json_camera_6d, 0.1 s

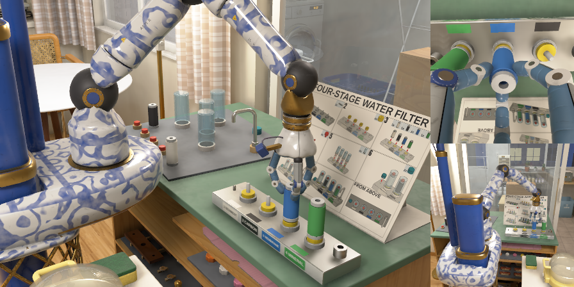R 171 103 1126, 0 93 37, -3 -37 93, 27, tips 0 -21 146, 20 11 146, -18 10 146. Base. Camera 659, -1 -92 -38
{"arm": {"position": [0.171, 0.103, 1.126], "rotation": [-1.000, 0.014, -0.026, -0.029, -0.369, 0.929], "gripper": 0.027, "thumb": [0.000, -0.021, 0.146], "index": [0.020, 0.011, 0.146], "middle": [-0.018, 0.010, 0.146]}, "base": [0.000, 0.000, 0.000]}

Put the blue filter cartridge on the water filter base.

{"arm": {"position": [0.170, 0.104, 1.127], "rotation": [-1.000, 0.015, -0.024, -0.028, -0.369, 0.929], "gripper": 0.012, "thumb": [0.000, -0.008, 0.140], "index": [0.002, 0.001, 0.136], "middle": [0.001, 0.001, 0.137]}, "base": [0.000, 0.000, 0.000]}
